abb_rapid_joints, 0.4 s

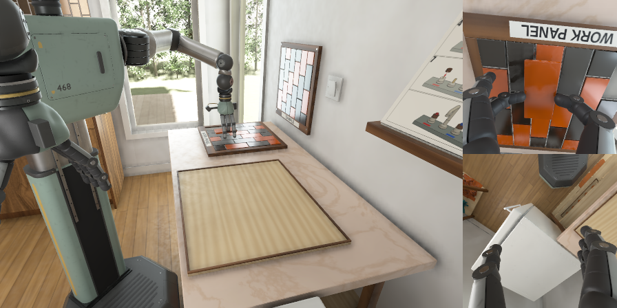R joints -36 134 44 116 -71 30 61, 469 -289 290, 0 0 -100, 0 100 0, 126, tips 0 -75 145, 23 74 147, 0 74 147, -23 74 147. L joints 81 115 -101 113 -70 -3 42, 226 595 67, 2 -1 -100, -71 71 -2, 42, tips 0 31 130, 23 -78 145, 0 -29 131, -23 -78 145. Torso joints 792. Base. Camera 860 -426 520, -46 77 -44, 86 51 0
T_ROB_R: MoveAbsJ [-36.0,134.5,43.6,116.3,-71.5,29.7,60.7], vmax, fine, tool0;
T_ROB_R: g_MoveTo 126.1;
T_ROB_R: Set_thumb [0.0,-75.3,145.1];
T_ROB_R: Set_index [23.0,73.6,146.7];
T_ROB_R: Set_middle [0.0,73.6,146.7];
T_ROB_R: Set_ring [-23.0,73.6,146.7];
T_ROB_L: MoveAbsJ [81.3,114.8,-100.5,113.2,-70.5,-3.2,42.4], vmax, fine, tool0;
T_ROB_L: g_MoveTo 42.1;
T_ROB_L: Set_thumb [0.0,31.1,129.8];
T_ROB_L: Set_index [23.0,-78.2,145.0];
T_ROB_L: Set_middle [0.0,-28.7,131.2];
T_ROB_L: Set_ring [-23.0,-78.4,144.6];
Set_torso [792.3];
Set_base [0.0,0.0,0.0];

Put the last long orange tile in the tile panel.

T_ROB_R: MoveAbsJ [-36.2,134.5,43.6,116.3,-71.3,29.5,60.8], vmax, fine, tool0;
T_ROB_L: MoveAbsJ [79.2,123.1,-102.7,103.7,-66.2,1.8,25.1], vmax, fine, tool0;
T_ROB_L: g_MoveTo 27.2;
T_ROB_L: Set_thumb [0.0,19.9,125.5];
T_ROB_L: Set_index [23.0,-78.0,145.0];
T_ROB_L: Set_middle [0.0,-11.0,124.0];
T_ROB_L: Set_ring [-23.0,-78.0,144.8];
Set_torso [793.8];
Set_base [-0.1,0.2,0.0];
